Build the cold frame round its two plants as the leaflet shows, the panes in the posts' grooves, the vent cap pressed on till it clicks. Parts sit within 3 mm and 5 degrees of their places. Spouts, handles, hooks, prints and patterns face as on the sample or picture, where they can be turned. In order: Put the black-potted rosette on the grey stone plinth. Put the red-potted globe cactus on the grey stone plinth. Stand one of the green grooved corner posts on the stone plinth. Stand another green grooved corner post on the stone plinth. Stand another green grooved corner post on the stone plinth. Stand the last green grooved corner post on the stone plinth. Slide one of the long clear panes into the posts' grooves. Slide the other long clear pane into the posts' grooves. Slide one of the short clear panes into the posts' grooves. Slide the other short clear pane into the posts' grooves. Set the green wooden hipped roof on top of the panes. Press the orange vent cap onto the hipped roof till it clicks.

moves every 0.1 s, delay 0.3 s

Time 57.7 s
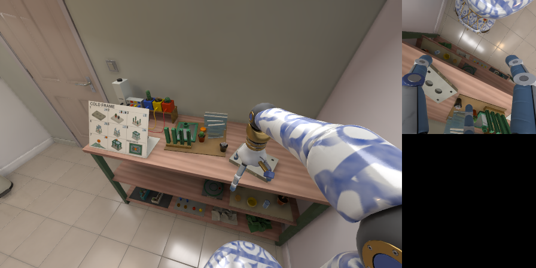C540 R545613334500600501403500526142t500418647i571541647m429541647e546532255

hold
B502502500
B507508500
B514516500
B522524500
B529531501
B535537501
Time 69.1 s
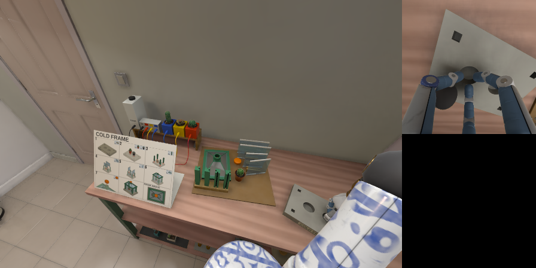C540 R642664315501600501428500570021t500480645i515509644m485509644e586550285

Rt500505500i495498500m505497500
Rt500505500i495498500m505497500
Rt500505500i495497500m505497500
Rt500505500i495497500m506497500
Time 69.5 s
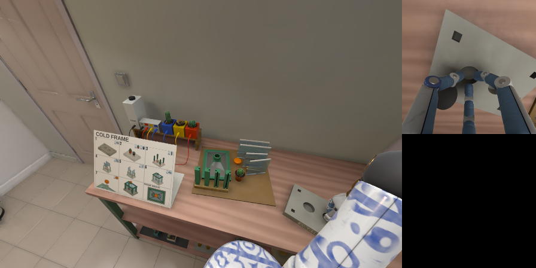C540 R642664315501600501428500570017t500483647i515508647m487508647e586550285

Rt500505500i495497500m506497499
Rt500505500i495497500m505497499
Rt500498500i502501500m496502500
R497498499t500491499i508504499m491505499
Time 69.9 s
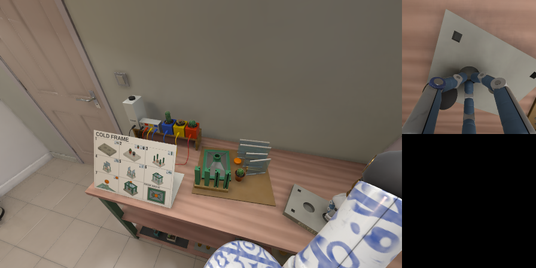C540 R642664315501600501428500570006t500488647i510506647m491505647e586550285

R493497497t500486499i513507499m486508499
R490494496t500483500i516509500m484510500
R490490496t500484500i516509500m484509500
R492487497
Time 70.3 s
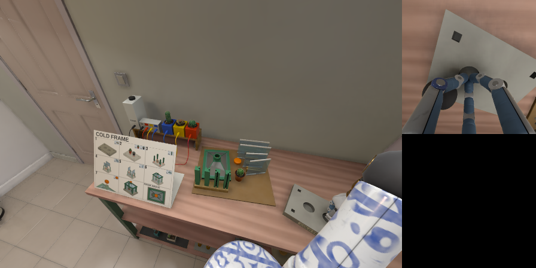C540 R641663315501600501428500570010t500486646i511506647m489506647e585550285

R495484498t500494500i506504500
R497481499
R499478500
R500477500
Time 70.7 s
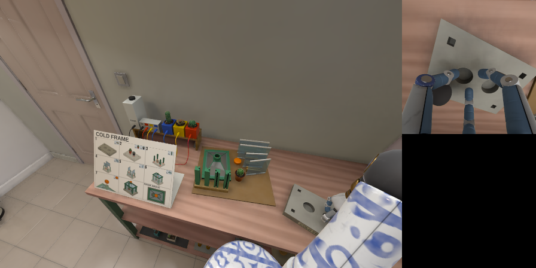C540 R638659314501600501428500569047t500468646i527515646m473515646e581546282

R500477500
R499480500
R499483500
R500486500
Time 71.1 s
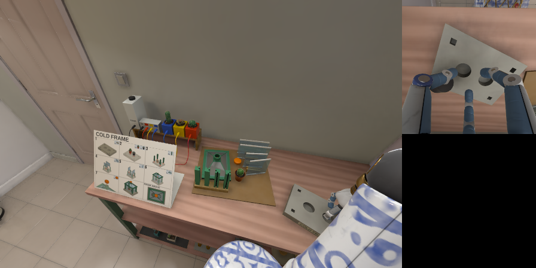C540 R637650313501600501428500570050t500467647i528516647m471516646e577543279

R500489500
hold
hold
R500500500
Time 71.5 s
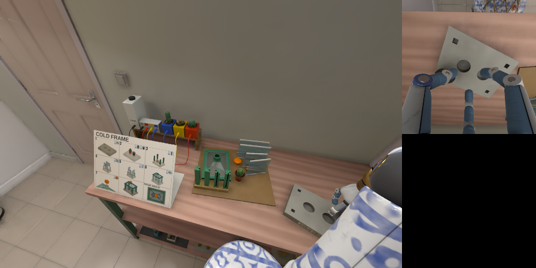C540 R637643313501600501428500570050t500467647i528516647m471516646e575541277

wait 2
B500495500
B500487500
B500477500
B500468499
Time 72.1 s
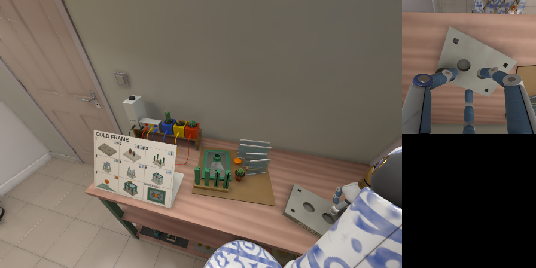C540 R637642313501600501428500570050t500467647i528516647m471516646e576541276

B500460499
B500454499
B500449500
B500447500
